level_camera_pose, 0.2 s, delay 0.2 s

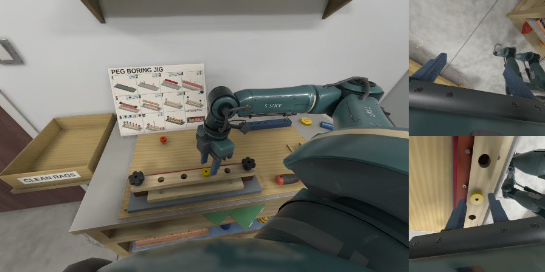R 13 387 296, -13 99 -9, 53 0 -85, 42. L -558 212 -189, 0 100 0, 81 0 59, 110. Base. Head -36 42. Camera 500, 0 67 74, 100 0 0
R503597324487599491553500415042 L361553203500600500581500559110 B500500500 E500500

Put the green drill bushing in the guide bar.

R524589331490599493555499417044
